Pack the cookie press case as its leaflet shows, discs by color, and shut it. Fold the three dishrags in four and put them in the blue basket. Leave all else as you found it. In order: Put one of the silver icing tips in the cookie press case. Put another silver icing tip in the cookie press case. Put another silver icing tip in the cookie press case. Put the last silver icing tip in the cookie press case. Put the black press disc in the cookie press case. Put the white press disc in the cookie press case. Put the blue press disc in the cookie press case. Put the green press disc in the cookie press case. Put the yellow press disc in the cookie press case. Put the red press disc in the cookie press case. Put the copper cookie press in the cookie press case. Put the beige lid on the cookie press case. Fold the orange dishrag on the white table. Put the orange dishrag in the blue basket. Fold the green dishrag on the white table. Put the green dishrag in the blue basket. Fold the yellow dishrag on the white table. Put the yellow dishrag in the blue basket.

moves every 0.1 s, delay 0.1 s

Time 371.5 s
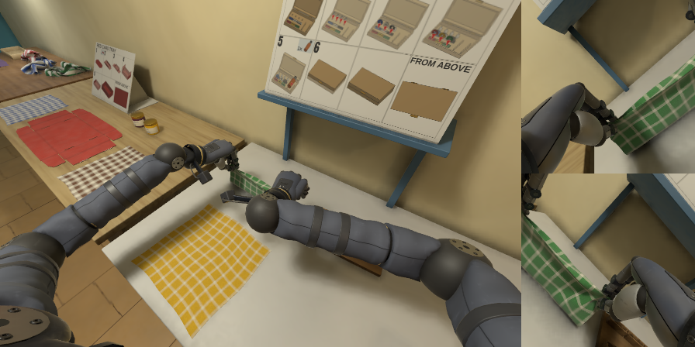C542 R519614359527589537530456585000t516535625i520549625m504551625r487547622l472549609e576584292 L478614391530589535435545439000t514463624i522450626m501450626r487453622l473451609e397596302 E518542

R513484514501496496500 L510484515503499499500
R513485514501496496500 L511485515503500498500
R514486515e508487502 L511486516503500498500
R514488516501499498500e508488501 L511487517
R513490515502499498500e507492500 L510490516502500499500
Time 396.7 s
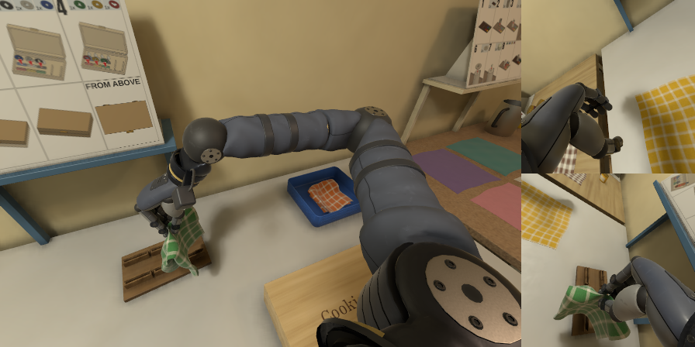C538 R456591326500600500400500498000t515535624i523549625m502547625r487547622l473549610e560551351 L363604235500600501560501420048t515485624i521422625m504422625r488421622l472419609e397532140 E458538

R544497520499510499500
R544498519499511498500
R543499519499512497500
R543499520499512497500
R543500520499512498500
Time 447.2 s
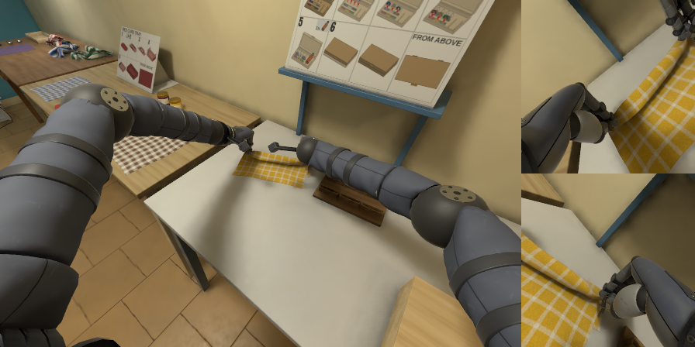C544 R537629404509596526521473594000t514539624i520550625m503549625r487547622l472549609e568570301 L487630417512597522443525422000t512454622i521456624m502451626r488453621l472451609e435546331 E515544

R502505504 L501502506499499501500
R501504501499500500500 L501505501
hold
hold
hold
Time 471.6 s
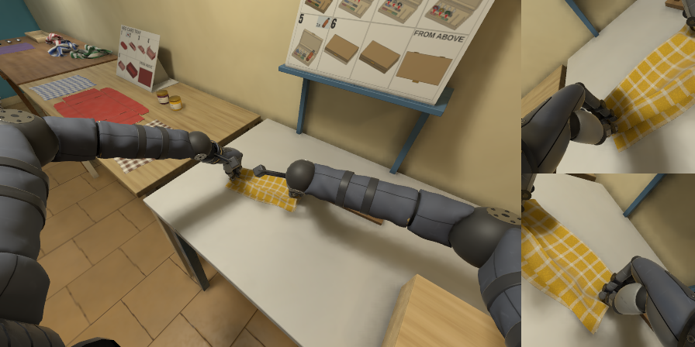C544 R524633367500600504522496597000t512551622i521546624m503554627r488551622l473552610e585575295 L476633387502600503446503416000t516462625i522449626m505451624r487453622l472451609e405550322 E515544

Rt504505497i500498499m501494497
Rt502496500i501502501m501496498
Rt502495501i502503502m501497499
hold
Rt501497501i501503501
Rt501497501i501503501
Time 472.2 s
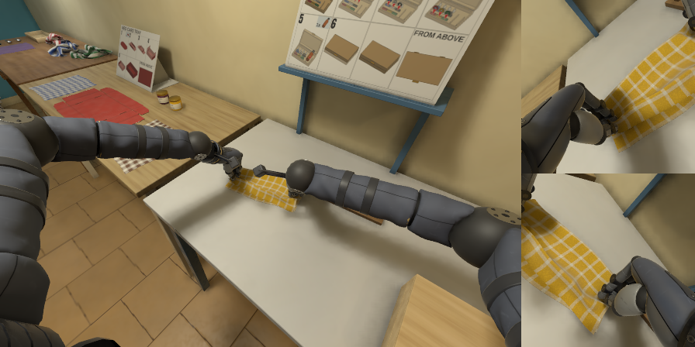C544 R524633367500600504522496597000t512549621i522546624m503553627r488551622l473552610e585575295 L476633387502600503446504416000t516462625i522449626m505451624r487453622l472451609e405550322 E515544

hold
Rt500497500i502504501
Rm500498499
hold
Rt500497501i502504502
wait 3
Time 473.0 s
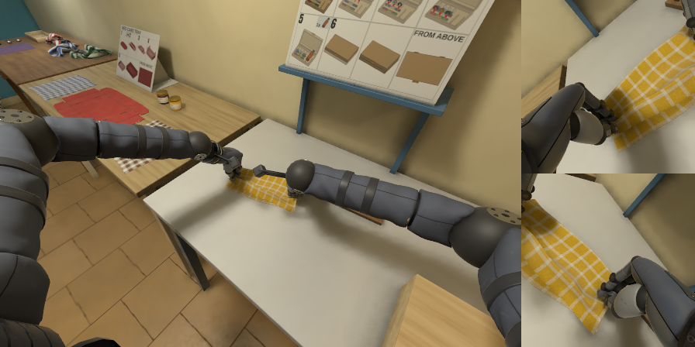C544 R524633367500600504522496597000t513547621i525550626m503552626r488551622l473552610e585575295 L476633387502600503446503416000t516462625i522449626m505451624r487453622l472451609e405550322 E515544

Ri499500500
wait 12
Rt499497501i500501500m500501500r500501500l499502500 Lt502472488i497516493m500505498r500499500l500499500
R500499500t498485503i501510503m499511502r499510501l497512502 Lt501489495i499502499m499493501r499488501l497489502
Rt498469503i501525503m498525502r500521501l498522502 Lt499512499i499481501m499479501r499477501l498476502
Rt500466501i501531501m500531500r500525500l500525500 Lt498525500i496473500m500475501r499469501l500475500
R500500500i499521499m502521498r501523499l501517499 Lt500528501i498474499m500481500r501480499l503479498
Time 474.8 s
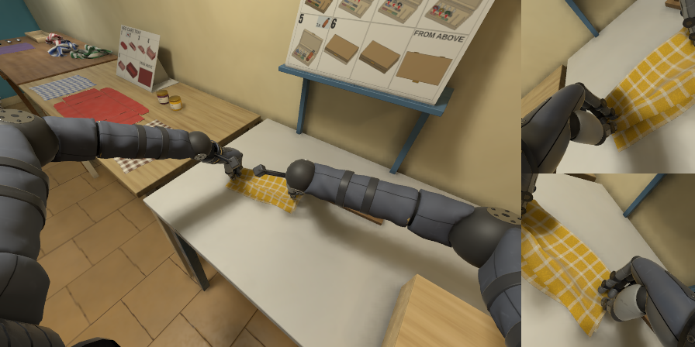C544 R524633367500600504522496597026t511526624i525567629m501569628r487566623l470569612e585575295 L476633387502600503446503416010t516464623i523440627m504438625r486436623l470434611e405550322 E515544

Rt502489500i498512498l502511498 Lt500516500m500487500
Ri497504498l501507498 Lt500505500i499495499r501497499l501494499
Rt502499501l501505499 Lm500496500
hold
hold
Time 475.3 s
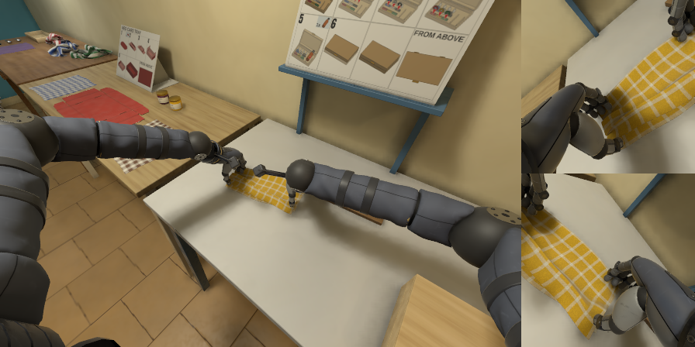C544 R524633367500600504522496597059t514510624i522583626m504584626r488584622l472586609e585575295 L476633387502600503446503416050t515486624i521420625m504420625r487420622l473418609e405550322 E515544

Rm500499500
hold
Rt501501500i499500499m500499499 L500499500
R500499500
R500498500i499500500 L500498500
R500497500 L500497500
R500496500 L500496500
R500494500 L500495500
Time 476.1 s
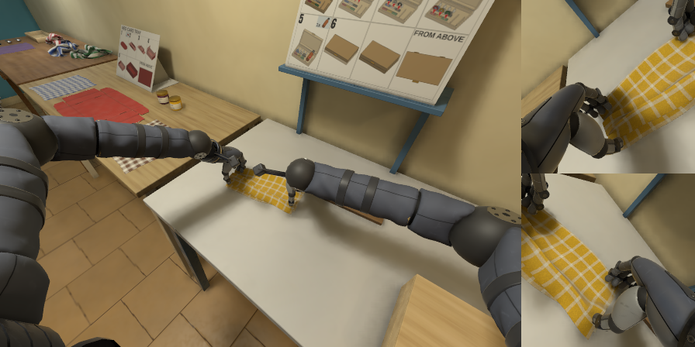C544 R524632367500600504522496597058t515510624i521583625m504583625r488584622l472586609e585575295 L476632387502600503446504416050t515486624i521420625m504420625r487420622l473418609e405550321 E515544

R500492500e502493501 L500493499
R500490500e503491501 L500490499
R500488499 L500487500
R500486500 L500485500
R501485500 L500485500
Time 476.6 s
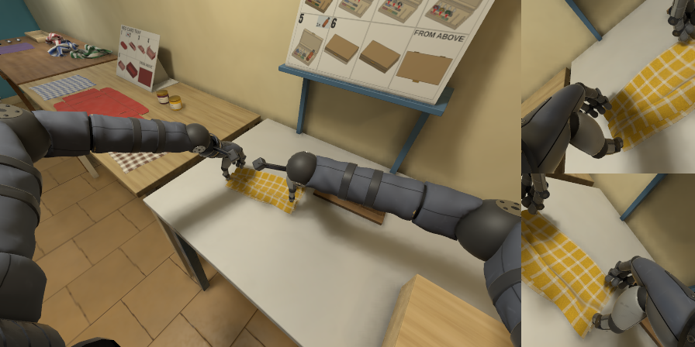C544 R524626367500600504522496597058t515510624i521583625m504583625r488584622l472586609e586571296 L476626387502600503446504416050t515486624i521420625m504420625r487420622l473418609e404547320 E515544

R500486500 L500487500
R500489500 L500490500
L500495500
hold
hold
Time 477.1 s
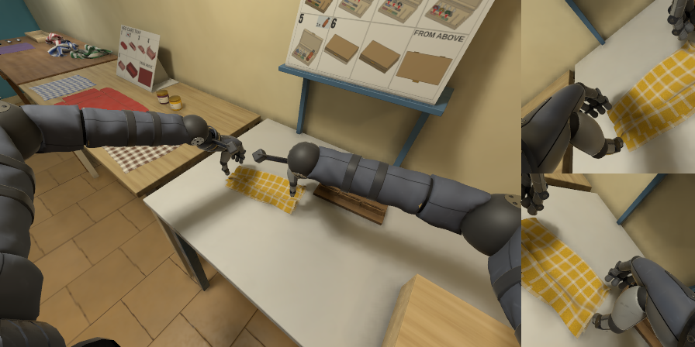C544 R524621367500600504522496597058t515510624i521583625m504583625r488584622l472586609e586569296 L476622387502600503446504416050t515486624i521420625m504420625r487420622l473418609e403545320 E515544

R498500499500498500500 L496497500500500499500
R496499497500495500500 L491493499501499499500e493495495
R493497496500492501500 L485490499503499498500
R491496495500490501500 L481488498504498497500
R489496494500488500500 L475484498505498496500
